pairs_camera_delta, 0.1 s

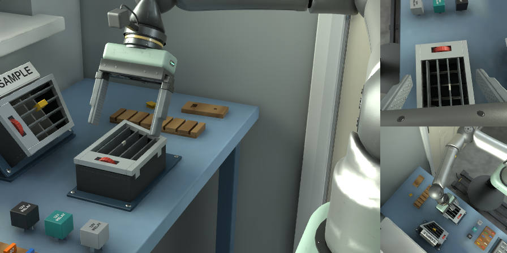R -103 -5 965, -22 97 -11, -92 -17 34, 98. Base. Camera 487, 2 -91 -41

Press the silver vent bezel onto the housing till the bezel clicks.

position x=+0 y=+1 z=-2 rotation rx=-0.3 ry=+0.0 rz=+0.1 grip=+12 | base forward=+0 left=+0 turn_left=+0.0
